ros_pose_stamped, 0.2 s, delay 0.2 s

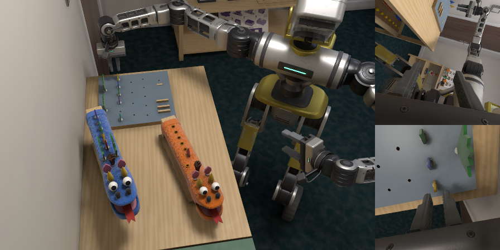R 172 -720 92, 0 1 -100, 59 -81 -1, 18. L 329 57 203, -44 -84 -31, -15 -27 95, 56. Base. Camera 1109 84 1107, -59 -28 -76, -44 90 1
right_pose: {position: {x: 0.1718, y: -0.7197, z: 0.0925}, orientation: {x: -0.950, y: -0.312, z: -0.002, w: 0.004}}
right_gripper: {position: 0.0180}
left_pose: {position: {x: 0.3286, y: 0.0570, z: 0.2025}, orientation: {x: 0.784, y: -0.196, z: -0.139, w: 0.573}}
left_gripper: {position: 0.0560}
base: {forward: 0.0000, left: 0.0000, turn_left: 0.000}

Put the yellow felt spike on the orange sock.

right_pose: {position: {x: 0.1711, y: -0.7175, z: 0.0772}, orientation: {x: -0.951, y: -0.308, z: -0.002, w: -0.001}}
left_pose: {position: {x: 0.3286, y: 0.0570, z: 0.2024}, orientation: {x: 0.784, y: -0.196, z: -0.139, w: 0.573}}
